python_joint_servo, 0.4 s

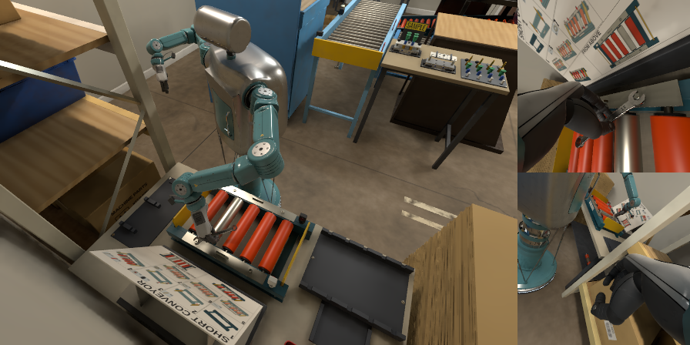R joints 102 109 -96 125 120 -70 -61, 288 -380 195, 0 0 -100, 31 95 0, 9, tips 17 30 106, 18 64 107, 7 44 75. L joints 106 64 -119 99 63 -96 105, 430 484 109, -33 5 -94, -29 -96 5, 9, tips 15 -34 124, 22 -58 125, 5 -59 125. Torso joints 306. Base. Camera 518 920 941, -35 -55 -76, -85 53 1
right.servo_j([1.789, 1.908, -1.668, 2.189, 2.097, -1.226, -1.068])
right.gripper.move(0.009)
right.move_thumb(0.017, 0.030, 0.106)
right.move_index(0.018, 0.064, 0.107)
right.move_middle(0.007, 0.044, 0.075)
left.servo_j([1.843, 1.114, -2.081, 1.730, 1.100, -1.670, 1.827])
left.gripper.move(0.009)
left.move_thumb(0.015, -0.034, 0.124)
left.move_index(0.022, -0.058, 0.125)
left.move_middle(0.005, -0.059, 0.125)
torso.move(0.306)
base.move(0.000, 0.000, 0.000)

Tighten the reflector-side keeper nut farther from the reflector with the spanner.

right.move_thumb(0.018, 0.030, 0.106)
left.servo_j([1.860, 1.177, -2.093, 1.783, 0.989, -1.578, 1.649])
left.gripper.move(0.000)
left.move_thumb(0.017, -0.045, 0.121)
left.move_index(0.020, -0.051, 0.123)
left.move_middle(0.004, -0.056, 0.124)
